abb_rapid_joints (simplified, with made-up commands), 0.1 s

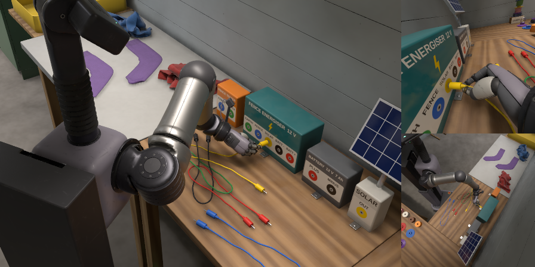R joints 111 -6 10 84 101 70 44, 542 -235 50, 67 -51 -55, -65 -75 -10, 0, tips 8 38 102, 14 44 106, 5 37 53, -9 35 48. Torso joints 760. Base. Camera -512 -517 974, 71 32 -63, 42 -91 0
MoveAbsJ [111.2,-6.0,9.9,84.2,100.9,70.1,43.8], v10, fine, tool0;
g_MoveTo 0.0;
Set_thumb [7.9,38.3,101.8];
Set_index [13.8,44.0,105.7];
Set_middle [5.5,37.3,53.3];
Set_ring [-8.6,35.4,47.5];
Set_torso [760.4];
Set_base [0.0,0.0,0.0];

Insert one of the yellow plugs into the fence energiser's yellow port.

MoveAbsJ [109.5,-5.2,9.1,79.7,99.7,69.5,41.4], v200, fine, tool0;
Set_thumb [15.1,55.3,93.3];
Set_index [18.9,18.3,92.1];
Set_middle [5.5,36.8,53.6];
Set_ring [-8.6,35.3,47.4];
